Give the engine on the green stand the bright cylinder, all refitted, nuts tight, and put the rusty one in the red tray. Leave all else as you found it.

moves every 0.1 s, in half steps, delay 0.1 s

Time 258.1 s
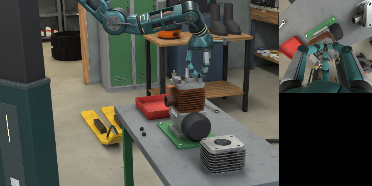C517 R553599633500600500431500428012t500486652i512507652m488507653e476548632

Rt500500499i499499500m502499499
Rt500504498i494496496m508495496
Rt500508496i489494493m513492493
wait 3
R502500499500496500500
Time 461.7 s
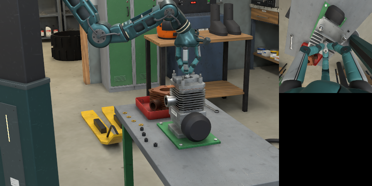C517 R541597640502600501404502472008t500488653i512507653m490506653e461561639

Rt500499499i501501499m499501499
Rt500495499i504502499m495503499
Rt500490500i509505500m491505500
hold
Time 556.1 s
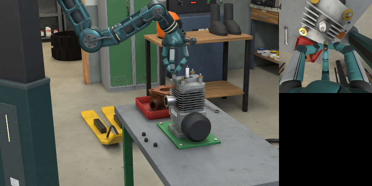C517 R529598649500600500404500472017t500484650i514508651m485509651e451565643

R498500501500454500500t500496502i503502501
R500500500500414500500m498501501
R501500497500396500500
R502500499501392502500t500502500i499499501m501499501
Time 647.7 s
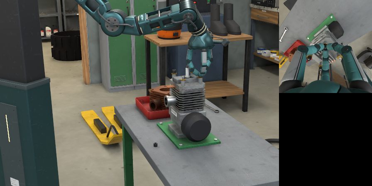C517 R553598633499600500414500449009t500487651i511506651m489506651e475549633

R501500502500516500500t500498500i501501500m499501500
R500500500500436500500
R500500500500398500500
R502500499500390500500t500500501i503501501m500500501
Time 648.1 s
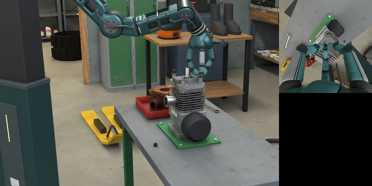C517 R553598633500600499417500444013t500485651i512507651m488507651e473551634

R502500499501390502500t500502501m498501501
R500500500503400501500t500498501i501501501m501500500
R500498500502438499500t500503499i493496498m507496497
R500498500502484499500t500508496i487493494m513493493
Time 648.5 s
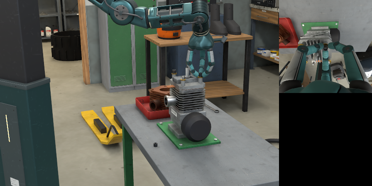C517 R553598633500600500478500402015t500484652i514508652m487507652e483539629

R500500500500542500500t500511495i486492492m515492492
R500500500498588501500t500507496i490495494m512493493
R498498501500606500500t500505498i493496496m510494495
R498500501499608498500t500504498i494497497m508495496
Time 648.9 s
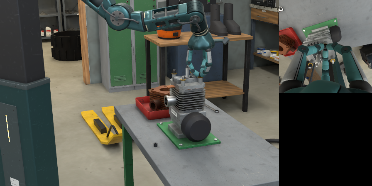C517 R553598633499600500442499419008t500487651i510506651m489506651e480544630

R499500503499608498500t500502500i498499499m503498499
R501498502500594500500t500499500i500500499m499500500
R501500502500518500500i501500500
R500500500500436500500t500498499i501500499m499501499
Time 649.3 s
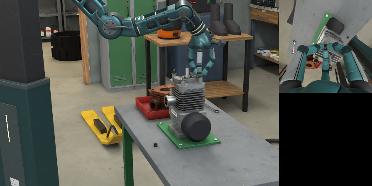C517 R553598633500600500403500474011t500486651i512507651m488507652e472552636

R500500500500398500500
R502500499500392500500t500498501i502501501m502499500
R502500499502390499500t500502500i498499500m504498499
R501500502503398501500t500507498i492495496m510494495
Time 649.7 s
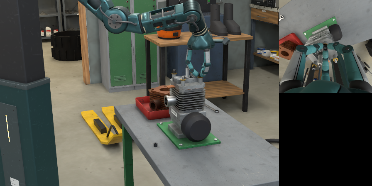C517 R553598633500600499446499416015t500484651i513508651m487507652e477547631

R501498502503438501500t500510495i487492492m514492491
R500498500500486500500i488493493
R500498500497542499500
R500498500498586501500t500505498i492495496m510494494
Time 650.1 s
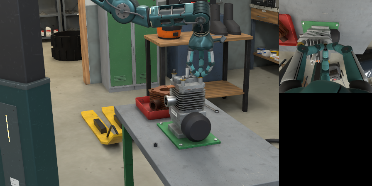C517 R553598633500600500476500403008t500487650i510506650m489506651e484537629

R500498500500606500500t500504499i493496497m509495496
R500498500499610498500t500503498i494497497m507496496
R500498500499608498500t500501499i498499499m503499499
R500498500501594497500t500500499i500500499m500500499
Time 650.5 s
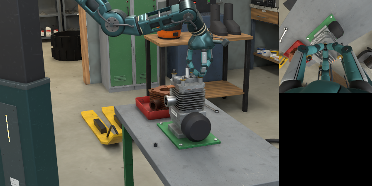C517 R553598633499600500414499449009t500486651i511506651m489506651e474550633

R501500502502518499500t500499500i501500500m499500500
R498500501500434500500m500500499
R499500498498398501500
R502500499500390500500t500496502i503502501m501500501
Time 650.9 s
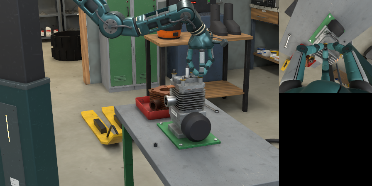C517 R553598633500600499417500444013t500485651i513507651m488507651e473551634

R502500499501390502500t500499501i499500500m502499500
R501500502501400502500t500505498i493496497m508495496
R499498503502438499500t500510495i487493493m513492492
R500498500502484499500t500509496i488493493m513493492
